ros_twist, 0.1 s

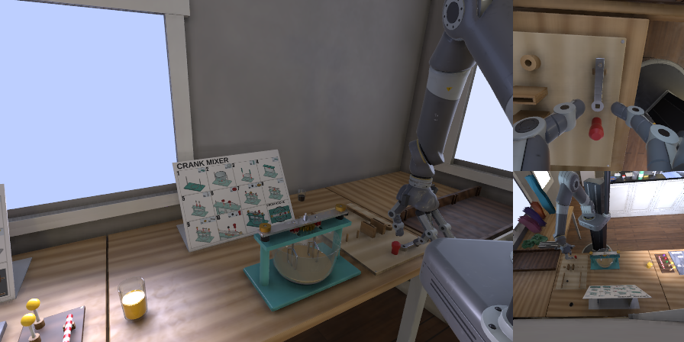R 498 19 862, 0 0 -100, -84 -54 0, 37, tips 0 -32 175, 30 124 157, 0 29 178, -30 124 157. Base. Camera -318 446 1342, 94 8 -32, 9 -100 1

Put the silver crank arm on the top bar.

twist: {linear: {x: 0.001, y: -0.002, z: -0.072}, angular: {x: 0.00, y: 0.00, z: 0.00}}
gripper: {position: 0.028}
thumb: {thumb_x: 0.000, thumb_y: 0.000, thumb_z: 0.000}
index: {index_x: 0.000, index_y: 0.013, index_z: -0.007}
middle: {middle_x: 0.000, middle_y: 0.000, middle_z: 0.000}
ring: {ring_x: 0.000, ring_y: 0.000, ring_z: 0.000}
cmd_vel: {linear: {x: 0.000, y: 0.000}, angular: {z: 0.00}}
